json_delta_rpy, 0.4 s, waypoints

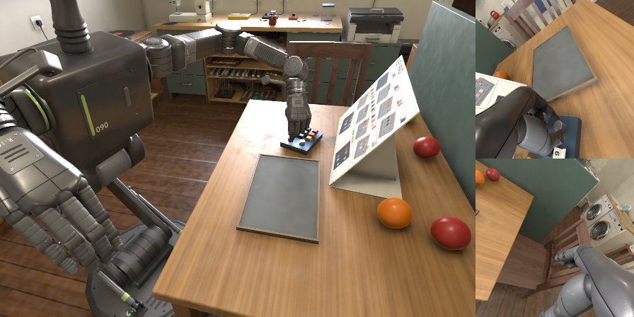R 410 -293 289, 0 0 -100, 100 0 0, 96, tips 15 -12 123, 21 106 124, 4 106 125, -13 107 122, -28 104 102. L 442 401 44, 0 0 -100, -48 87 0, 5, tips 15 -33 124, 15 -62 126, 6 -44 68, -10 -41 61, -22 -41 55. Camera 704 -387 560, -42 68 -60, 87 50 -4

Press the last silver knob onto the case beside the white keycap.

{"right": {"position": {"x": -0.1, "y": 0.0, "z": 0.0}, "rotation": {"roll": 0.0, "pitch": 0.1, "yaw": 0.0}}, "left": {"position": {"x": 0.0, "y": 0.0, "z": 0.1}, "rotation": {"roll": 0.1, "pitch": 0.0, "yaw": 0.0}, "grip": 0.07, "thumb": {"thumb_x": 0.0, "thumb_y": 1.8, "thumb_z": 0.0}, "index": {"index_x": -0.1, "index_y": -1.7, "index_z": 0.0}, "middle": {"middle_x": 0.0, "middle_y": 0.1, "middle_z": -0.2}, "ring": {"ring_x": -0.1, "ring_y": 0.3, "ring_z": 0.2}, "little": {"little_x": 0.2, "little_y": 0.0, "little_z": -0.1}}}
